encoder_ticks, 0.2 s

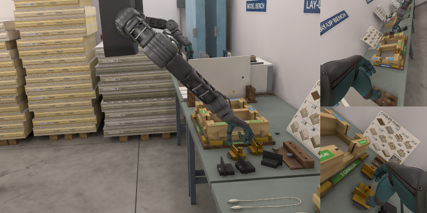R joints 40 75 -86 95 19 -22 72, 456 -447 73, 0 0 -100, 100 -2 0, 55, tips 15 12 124, 24 82 126, 7 82 125, -10 40 66. L joints 66 95 -77 125 102 -45 -27, 412 334 344, 0 0 -100, -64 77 0, 53, tips 15 -13 124, 23 -80 125, 6 -81 126, -10 -40 66. Torso joints 547. Base. Camera -64 -1671 657, 14 94 -30, 98 -16 -6
2498,2897,1073,3127,2263,1798,2871,55,15,12,124,24,82,126,7,82,125,-10,40,66,2794,3129,1173,3470,3204,1530,1736,53,15,-13,124,23,-80,125,6,-81,126,-10,-40,66,547,0,0,2048

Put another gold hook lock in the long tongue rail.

2489,2885,1077,3110,2252,1804,2879,55,15,11,124,24,82,126,7,82,125,-10,40,66,2794,3129,1173,3470,3205,1530,1735,52,15,-12,124,23,-80,125,6,-80,126,-10,-40,66,547,0,0,2048
